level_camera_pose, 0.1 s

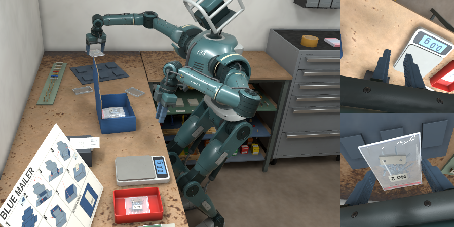R -404 795 2087, -15 96 22, -83 0 -56, 81. L 5 741 1255, -19 98 -8, 37 0 -93, 24. Base. Camera 913, 3 50 87, 100 -6 0
R399699772485596522417500444081 L501685564481598492537500407024 B500500500

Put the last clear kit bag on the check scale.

R403693765482596521427501432077
